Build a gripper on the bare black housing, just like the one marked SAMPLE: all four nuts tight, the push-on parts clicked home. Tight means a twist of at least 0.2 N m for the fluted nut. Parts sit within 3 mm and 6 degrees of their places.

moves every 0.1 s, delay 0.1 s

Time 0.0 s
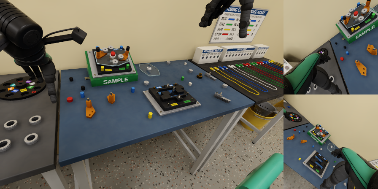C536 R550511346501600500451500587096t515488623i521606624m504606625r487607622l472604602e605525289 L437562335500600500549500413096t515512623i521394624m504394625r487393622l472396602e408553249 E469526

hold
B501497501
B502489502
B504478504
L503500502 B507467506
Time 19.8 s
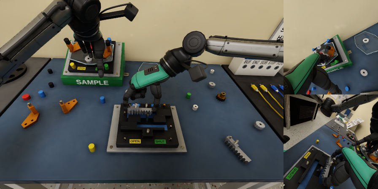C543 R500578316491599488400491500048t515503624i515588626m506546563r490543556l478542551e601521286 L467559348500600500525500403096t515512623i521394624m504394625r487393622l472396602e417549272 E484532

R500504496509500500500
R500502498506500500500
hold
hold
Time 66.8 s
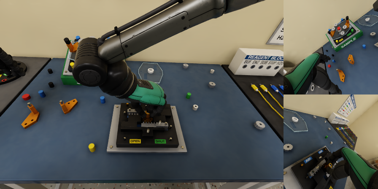C543 R505575310509600499592492538007t514536624i523558624m506559625r490542556l478541551e553492295 L421554311500600500509500400096t515512623i521394624m504394625r487393622l472396602e376548228 E484532

R500500499500492500500
R501500498500492500500
R500500499500492500500
R500500500500492500500
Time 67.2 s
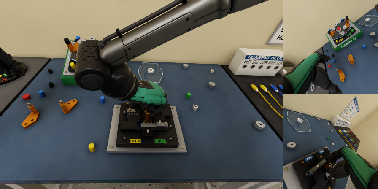C543 R505575310509600500588492547007t515536624i523559625m506558625r490542556l478541551e554492295 L421554311500600500509500400096t515512623i521394624m504394625r487393622l472396602e376548228 E484532

R500500500500492500500
R501500499500492500500
R500501500500492500500t500513496i499493498
R500501501500492500500
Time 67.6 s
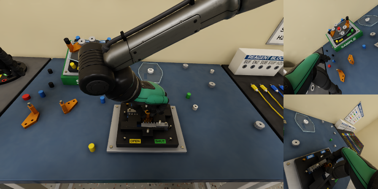C543 R505575310509600501582492557007t517536624i523559625m506558625r490542556l478541551e555491295 L421554311500600500509500400096t515512623i521394624m504394625r487393622l472396602e376548229 E484532

R500500500500492500500
R500501499500492500500
R500501500500492500500
R500501501500492500500
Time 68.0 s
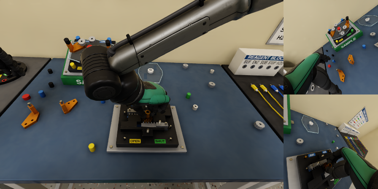C543 R505575310509600501575492566007t517536624i524559625m506558625r490542556l478541551e557491294 L421554311500600500509500400096t515512623i521394624m504394625r487393622l472396602e376548229 E484532

R500501500500492500500t498512496m500494498
R500501499500493500500e503496497
R500502500500495500500
R500503500
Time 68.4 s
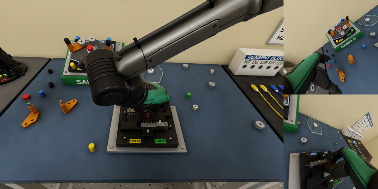C543 R505575310509600502567493573007t516536624i524559625m506558625r490542556l478541551e559490294 L421554311500600500509500400096t515512623i521394624m504394625r487393622l472396602e376548229 E484532

hold
hold
R500499501
R500496501
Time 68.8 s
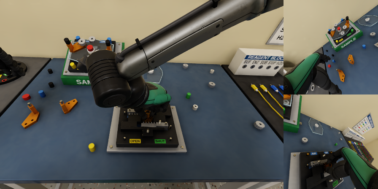C543 R505575310508600503566492575007t516537624i524559625m506558625r490542556l478541551e559490293 L421554311500600500509500400096t515512623i521394624m504394625r487393622l472396602e376548229 E484532

R500495500
hold
hold
hold
